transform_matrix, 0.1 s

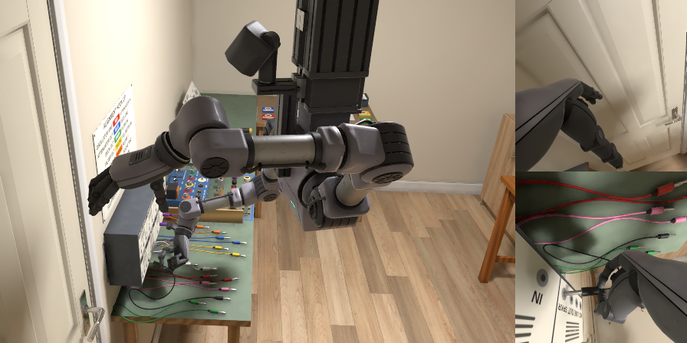R 436 -312 933, 77 63 -7, -36 34 -87, 0, tips 14 38 108, 21 53 110, 5 45 63, -12 43 56, -28 40 51. L 503 367 1621, 13 -18 -98, -98 15 -16, 96, tips 15 12 123, 26 -105 124, 5 -106 125, -16 -106 122, -40 -102 103. Base. Camera 481 1174 2103, -22 -86 -47, -97 23 4
right matrix: 0.521 -0.360 0.774 0.436 -0.698 0.342 0.629 -0.312 -0.491 -0.868 -0.073 0.933; gripper: 0.000; thumb: 0.014 0.038 0.108; index: 0.021 0.053 0.110; middle: 0.005 0.045 0.063; ring: -0.012 0.043 0.056; little: -0.028 0.040 0.051
left matrix: -0.175 -0.976 0.132 0.503 -0.973 0.151 -0.177 0.367 0.152 -0.159 -0.975 1.621; gripper: 0.096; thumb: 0.015 0.012 0.123; index: 0.026 -0.105 0.124; middle: 0.005 -0.106 0.125; ring: -0.016 -0.106 0.122; little: -0.040 -0.102 0.103
base: 0.000 0.000 0.000

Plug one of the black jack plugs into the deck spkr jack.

right matrix: 0.539 -0.369 0.758 0.434 -0.685 0.333 0.649 -0.326 -0.491 -0.868 -0.073 0.935; thumb: 0.016 0.044 0.105; index: 0.021 0.047 0.106; middle: 0.005 0.044 0.063; little: -0.027 0.040 0.051
left matrix: -0.175 -0.976 0.132 0.503 -0.973 0.151 -0.177 0.367 0.153 -0.159 -0.975 1.621
